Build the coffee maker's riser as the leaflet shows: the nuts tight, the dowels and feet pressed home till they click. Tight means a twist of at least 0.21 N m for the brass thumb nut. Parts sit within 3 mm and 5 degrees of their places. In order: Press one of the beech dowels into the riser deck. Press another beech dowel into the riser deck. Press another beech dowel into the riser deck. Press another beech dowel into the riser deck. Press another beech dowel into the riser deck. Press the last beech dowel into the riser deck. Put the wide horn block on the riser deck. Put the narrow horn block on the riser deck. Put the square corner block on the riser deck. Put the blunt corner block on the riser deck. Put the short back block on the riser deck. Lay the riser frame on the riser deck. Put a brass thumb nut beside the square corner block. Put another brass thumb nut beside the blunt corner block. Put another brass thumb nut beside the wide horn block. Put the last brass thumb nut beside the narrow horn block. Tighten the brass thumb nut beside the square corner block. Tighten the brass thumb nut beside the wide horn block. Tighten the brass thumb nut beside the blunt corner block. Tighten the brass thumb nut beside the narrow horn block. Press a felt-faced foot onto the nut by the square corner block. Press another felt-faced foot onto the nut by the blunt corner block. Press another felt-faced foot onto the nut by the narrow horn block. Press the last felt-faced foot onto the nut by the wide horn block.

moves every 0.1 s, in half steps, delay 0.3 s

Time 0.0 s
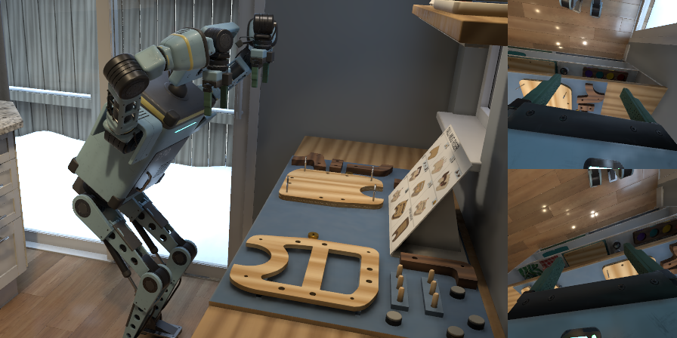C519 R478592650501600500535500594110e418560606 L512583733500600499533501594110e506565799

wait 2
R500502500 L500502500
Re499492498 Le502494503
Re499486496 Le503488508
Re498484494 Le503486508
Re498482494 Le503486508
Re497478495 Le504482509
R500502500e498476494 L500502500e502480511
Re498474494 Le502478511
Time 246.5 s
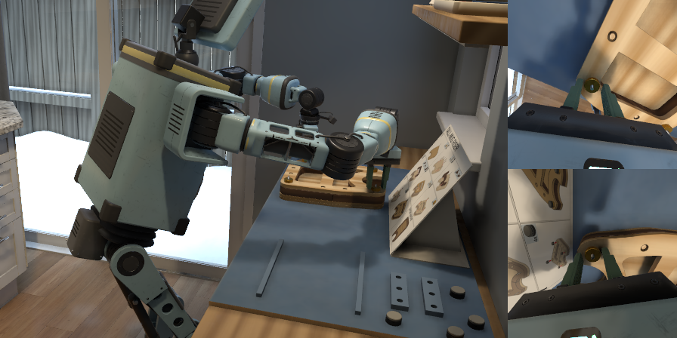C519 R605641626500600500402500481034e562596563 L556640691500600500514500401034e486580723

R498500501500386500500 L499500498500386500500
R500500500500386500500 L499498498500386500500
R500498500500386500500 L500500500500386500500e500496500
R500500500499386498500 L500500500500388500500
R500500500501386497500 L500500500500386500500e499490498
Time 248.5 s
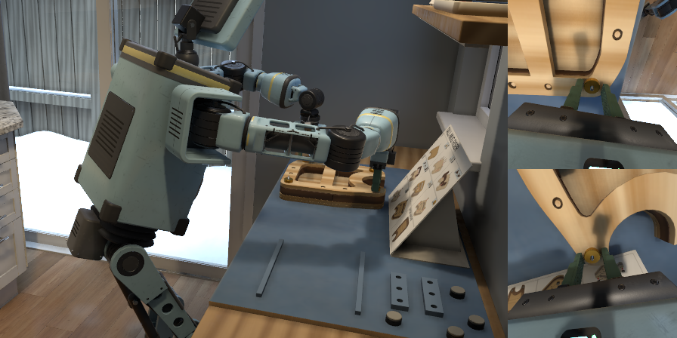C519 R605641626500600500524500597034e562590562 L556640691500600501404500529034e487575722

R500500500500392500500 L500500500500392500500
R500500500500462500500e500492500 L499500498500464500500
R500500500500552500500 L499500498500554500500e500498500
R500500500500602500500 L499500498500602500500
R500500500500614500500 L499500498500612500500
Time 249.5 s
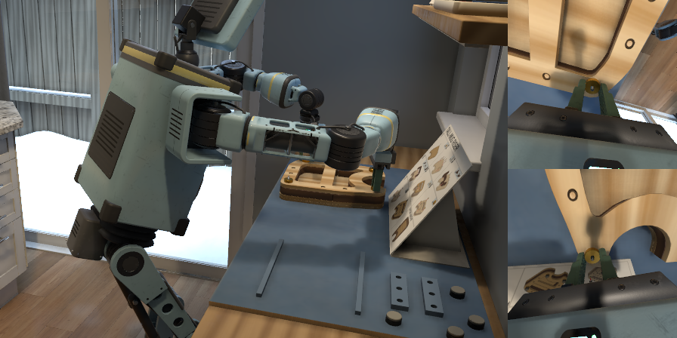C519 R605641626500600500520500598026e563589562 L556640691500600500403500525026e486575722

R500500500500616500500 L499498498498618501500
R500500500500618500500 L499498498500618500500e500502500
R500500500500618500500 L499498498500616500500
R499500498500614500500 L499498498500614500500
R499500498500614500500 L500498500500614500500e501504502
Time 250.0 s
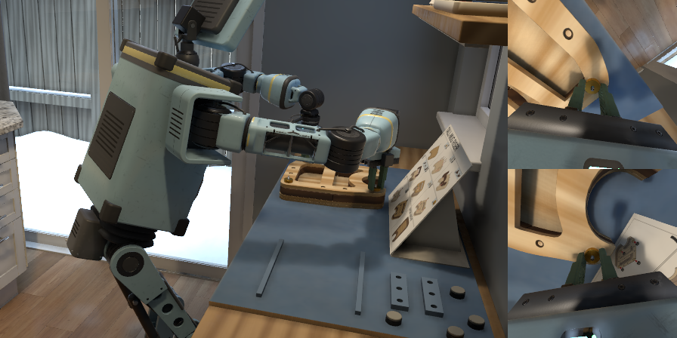C519 R605641626500600500596501528026e563591562 L556640691500600500477500597026e486577723

R499500498500614500500 L500498500501614502500
R499498498500612500500 L500498500501614502500
R499498498500614500500 L500498500500614500500e498502501
R497498499500614500500 L500498500500612500500
R498498501499614503500 L500498500500614500500
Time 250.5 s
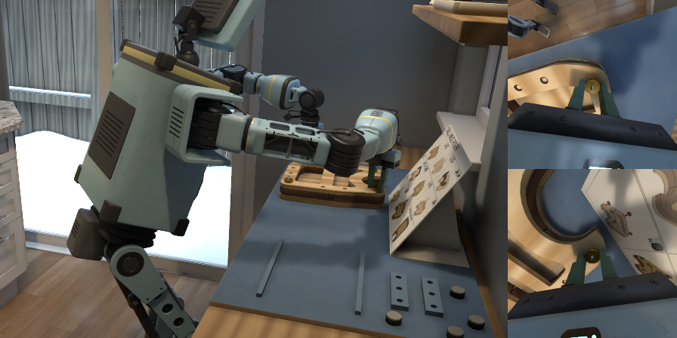C519 R605642626500600500571500429026e562592562 L556641691500600501574499567026e486578723

R498498501501614502500 L500498500500614500500e498500501
R498498501500614500500 L500498500500614500500
R498498501500614500500 L500498500500614500500
R498498501501614502500 L500498500500614500500e500500500
R498498501501614502500 L500498500500614500500
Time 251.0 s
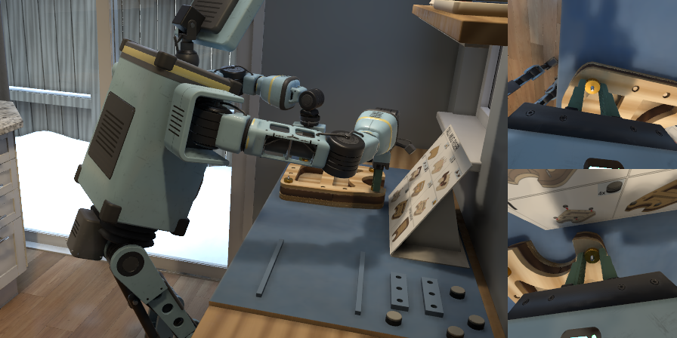C519 R605642626500600500473500404026e562594562 L556641691500600501595500468026e486579723

R498498501500614500500 L500498500500614500500
R499498503500614500500e501500502 L500498500500614500500e500500500
R499498503501612502508 L500498500500612500508
R501498502501554502500 L500498500500554500500
R500500500500464500500 L498500501500464500500
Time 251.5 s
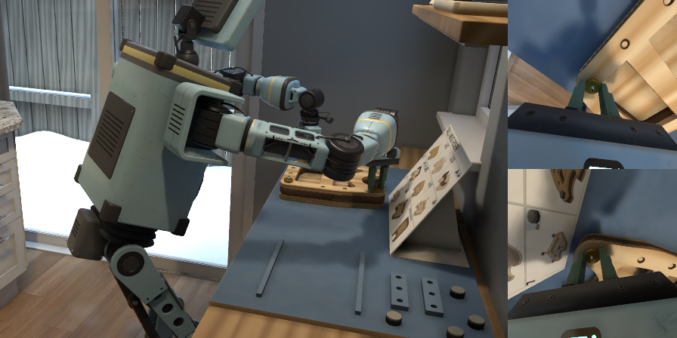C519 R605642626500600499402500478026e562596563 L556641691500600501518501402026e486580723

R499502498500404500500 L500502500500406500500e500496500
R499500498500388500500 L499500498500388500500
R502500499500386500500 L499500498500386500500
R502498499500386500500 L500500500500386500500e499494498
R500500500499386498500 L501500502500386500500
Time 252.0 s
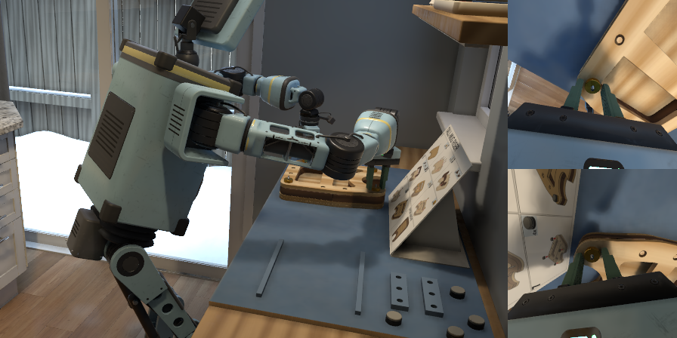C519 R604642626500600500405500469034e562596563 L556640691500600501526501404034e486580723

R500500500502388499500 L500498500500386500500
R500502500500388500500 L497502499500388500500e501498502
R500500500500386500500 L500500500500388500500
R498500501500386500500 L500500500500386500500e500494500
R500498500502386499500 L500500500500386500500
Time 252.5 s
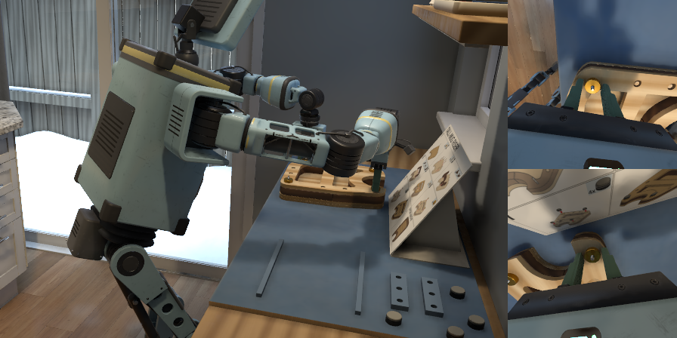C519 R605641626500600500481500402034e562594563 L555640691500600500597500477034e486580723

R500500500502386499500 L500500500500386500500e499492498
R500500500500388500500 L500500500500386500500
R500498500500386500500 L500498500502386499500
R500502500500386500500 L500502500500386500500e500496500
R502500499502386499500 L500500500499386498500
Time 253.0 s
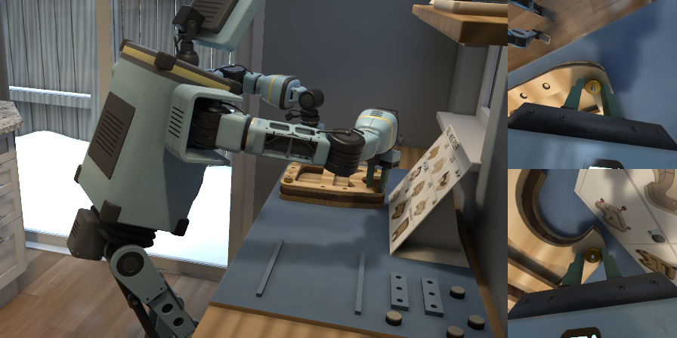C519 R605641626500600500576500435034e562592562 L555640691500600500568500573034e486578723

R500500500500384500500 L500498500500384500500
R500498500500382500500 L500500500500382500500e501492497
R500500500500384500500 L500500500500384500500
R500500500502384499500 L500500500500386500500
R500502500500386500500 L500502500500386500500e500496500
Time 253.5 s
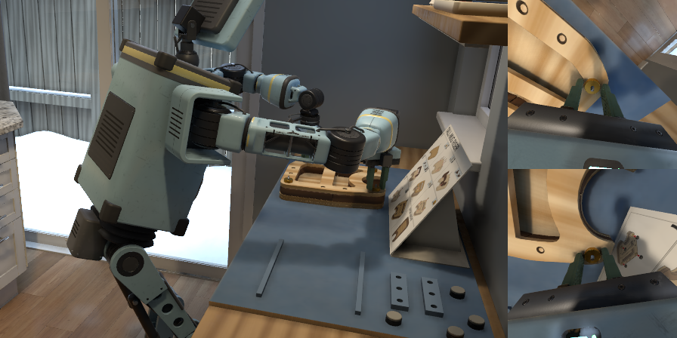C519 R605641626500600500593501537034e562591562 L556640691500600500467500595034e486577723

R500500500500388500500 L500500500500386500500
R500500500500386500500 L500498500500386500500e499488498
R500498500502386499500 L500498500502386499500
R500500500500386500500 L500500500502386499500
R499502498500386500500 L500502500499386498500e500492500
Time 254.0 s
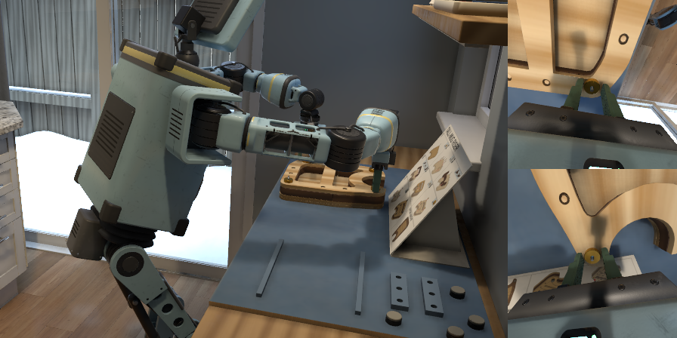C519 R605642626500600500512501599034e563590562 L555641691500600500401500517034e487576722

R500498500500408500489 L501500502499408498489
R500498500500452500500 L500498500500452500500
R500500500
hold
hold
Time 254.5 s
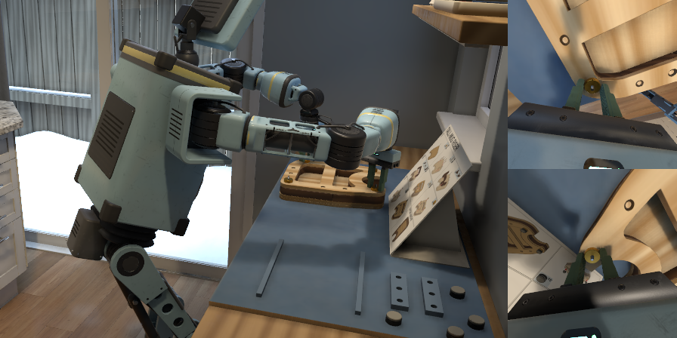C519 R605641626500600500427500568026e563589562 L556640691500600500429501430026e486573722

R500500500500500500496 L499500498500500500496
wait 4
R500502500
hold
hold
R500502500500546500500 L499500498500548500500
R500502500500594500500 L499500498500594500500e501506502
R500502500500612500500e500498500 L499500498500612500500
R500502500500614500500 L499500498500614500500
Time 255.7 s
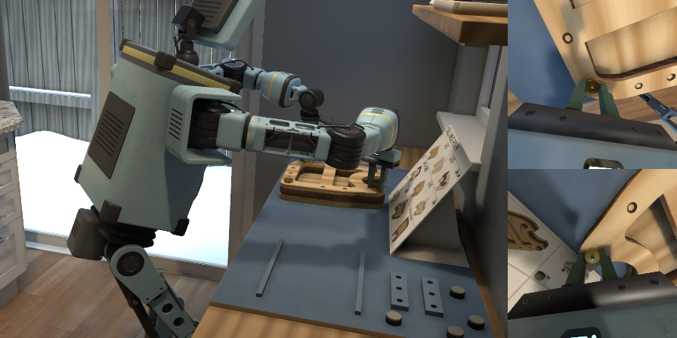C519 R605641626500600500428500570025e563589562 L556640691500600501427501431025e487573722

R500502500500612500500 L499500498500614500500
R500502500500612500500 L499500498501614502500e500504500
R500502500500612500500 L499500498501614502500
R500502500500612500500 L499500498499614503500
R500502500500612500500 L499500498499614503500e500506500
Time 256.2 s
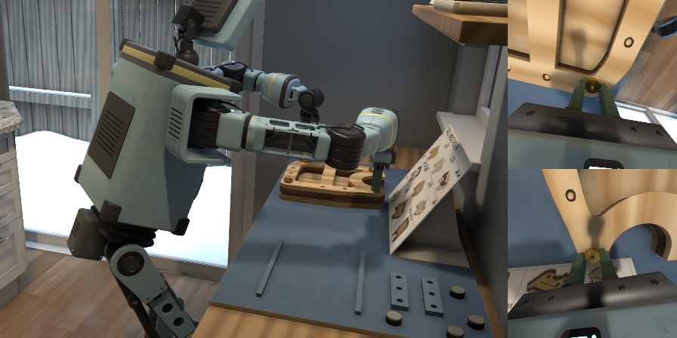C519 R605641626500600500523500597025e562589562 L556640691501600501404501527025e486575722

R500502500500612500500 L499500498499614503500
R500502500501614502500 L499500498500614500500
R500502500501612502500 L497500499500612500500e499504503
R500502500500612500500 L497500499501614502500
R500502500498612501500 L497498499501614502500
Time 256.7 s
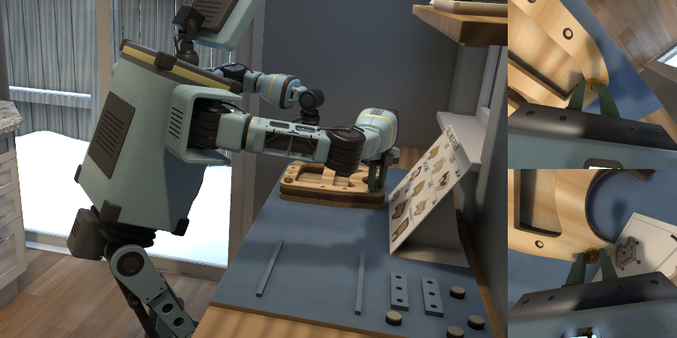C519 R605641626500600500596500529025e562591562 L556640691500600501476499597026e486577722

R500502500498612501500 L497498499501612502500e500502500
R500500500500612500500 L498498501501612502500
R500500500500614500500 L498498501501614502500e500500500
R500500500500614500500 L498498501501614502500
R500500500500612500500 L498498501500612500500
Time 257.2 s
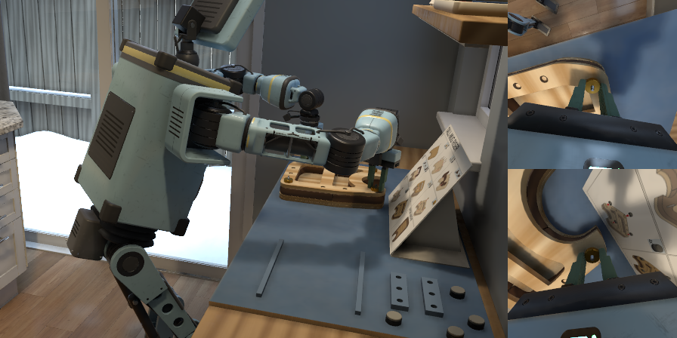C519 R605642626500600499572500431025e562592562 L556640691501600501572499569025e486578723

R500500500500612500500 L500498500500612500500e500500500
R500500500500612500500 L500498500501612502500
R500500500500606500500 L500498500501606502500
R498500501500568500500e500498500 L500498500500568500500
hold
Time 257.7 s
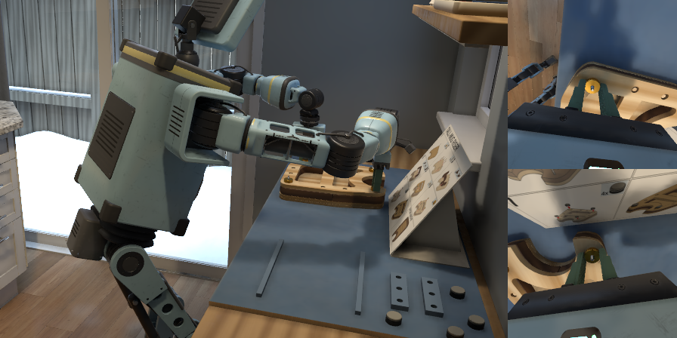C519 R605642626500600499476499403026e562594563 L556640691500600501596500472026e486579723

L500500500500506500493
R500500500501502502494
hold
hold
hold
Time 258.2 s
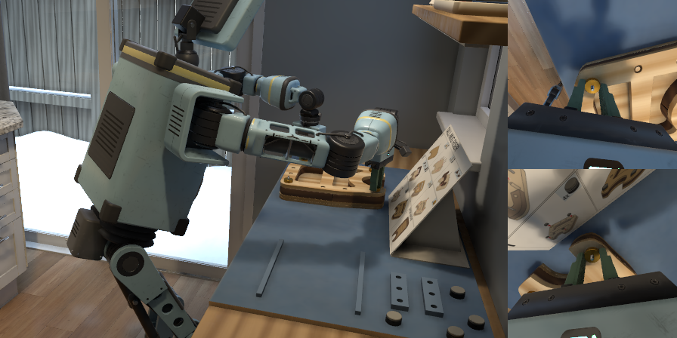C519 R604642626500600499441500420027e562594563 L556640691500600501577500437027e486580723

hold
L500502500
L500504500
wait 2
R500500500500544500500 L500504500500544500500e498498501
R500500500500580500500 L500504500500578500500
R500500500500560500500 L500504500500560500500
hold
L500502500500504500506
hold
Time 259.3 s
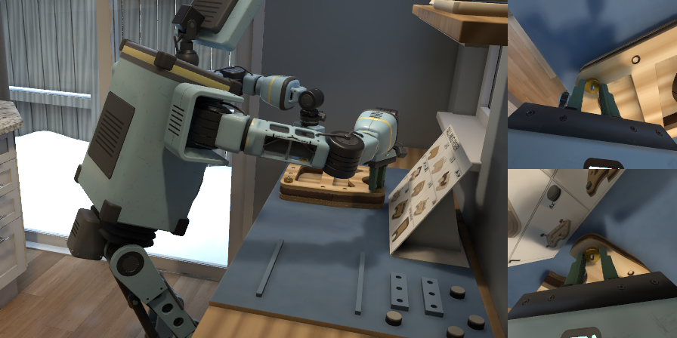C519 R604642626500600500419500441027e562595563 L556640691500600501556501417026e486580723

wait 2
R500500500500548500500 L500502500500550500500
R500500500500596500500 L500502500500598500500e500500500
R502500499498618501500 L500502500500618500500
R500500500498610501508 L500500500500610500510
R500500500500572500500 L499500498500570500508
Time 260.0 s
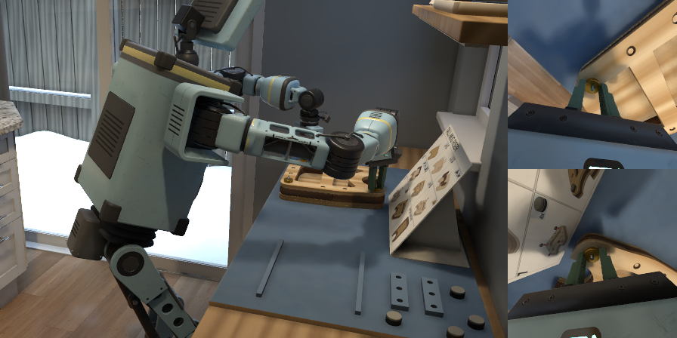C519 R604642626500600500408500460027e562595563 L556641691500600501536500407027e486580723

L500500500500526500500
hold
L500500500
hold
hold
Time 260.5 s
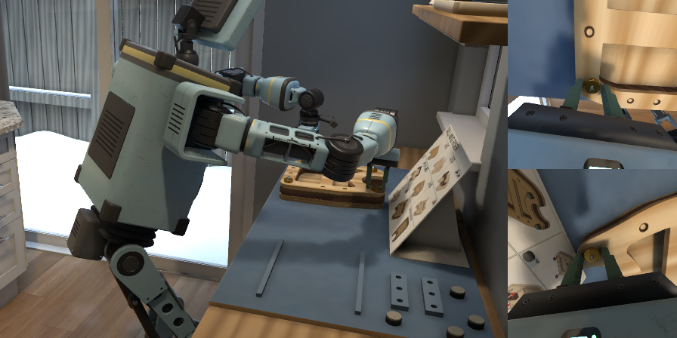C519 R605642626500600500405500532036e562597563 L556641691501600501463501407036e486581723

R500486500 L500484500
R499466496500500500516 L497464502e498474504
R498442482500494500500 L477442515500494500500e482460524
R492432459500488500500 L452432532500490500500
R487450422500476500500 L421448555500484500500
R481486388498466501500 L396478571501478502500
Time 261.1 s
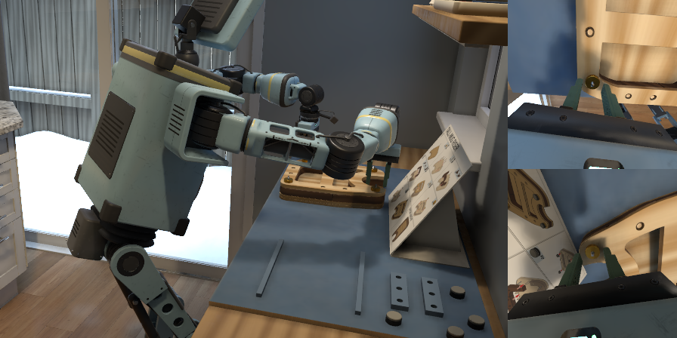C519 R605637625500600500405500532047e562595563 L555636691501600501463501407036e486579724

R478504373499460503500 L385490576499474503500e397492590
R479504370501458502500 L383490577498474501500e388492581
R479502370500460500500 L383492577500474500500e379492571
R480502372500460500500 L384492579500476500500
R480504372499460503500 L384492579499476503500
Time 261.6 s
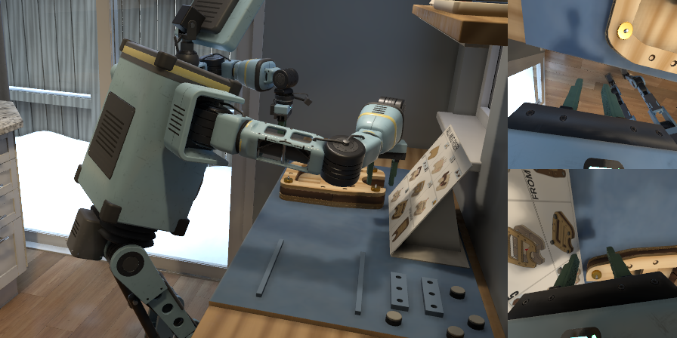C519 R600629599500600500400500504052e558592542 L530626708500600500481501402036e467572743

R480506372499460503500 L384494579499476503500
R481502373500460500500 L391490575501476502500
R480502372500460500500 L402492565501478502500
R480504372500460500500 L427496549499484503500
R483504372500460500500 L456498532498490501500e447500499
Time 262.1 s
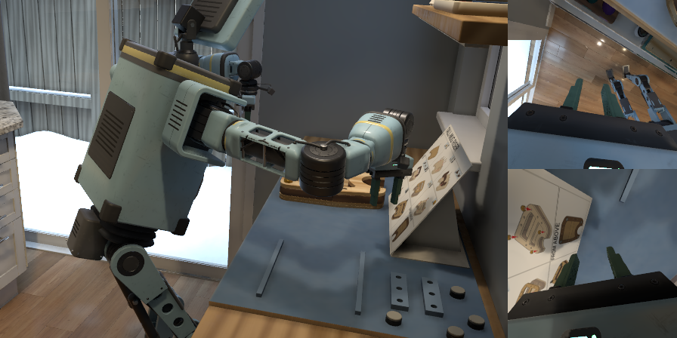C519 R595630564499600500406499467052e543588513 L499624728501600500504500400036e432573758

R484504374500460500500 L481500515
R483504372500460500500
R481502371500460500500e439474469 L500500500501500502500
R480504372498460501500e446480476
R481504373499460498500e451484480
